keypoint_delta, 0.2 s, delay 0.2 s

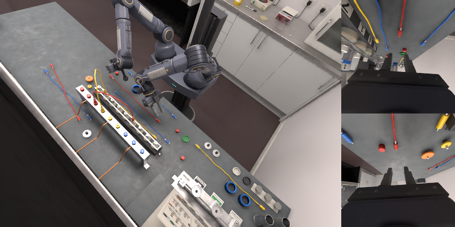R -235 856 843, -51 72 47, -68 0 -73, 32. L 93 856 538, 51 71 -48, 67 1 74, 32. Base. Camera 956, 16 84 53, 98 -18 0

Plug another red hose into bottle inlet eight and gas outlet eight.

R501548500499497501499497501 L500547500501498500500499501 B500500500
